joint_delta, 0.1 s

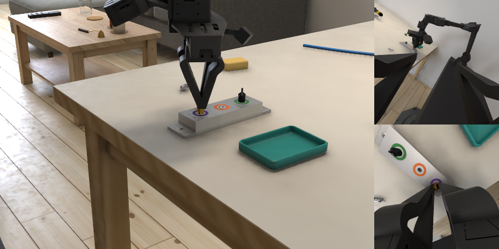R joints 38 37 73 0 70 -115, 459 -153 40, 0 0 -100, -45 -89 0, 8. L joints 48 -23 152 142 38 46, 241 154 225, 33 -94 -12, -89 -35 29, 66. Camera 132 -674 275, 47 79 -40, 86 -51 0

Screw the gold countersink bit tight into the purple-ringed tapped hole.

R500501497500501733492
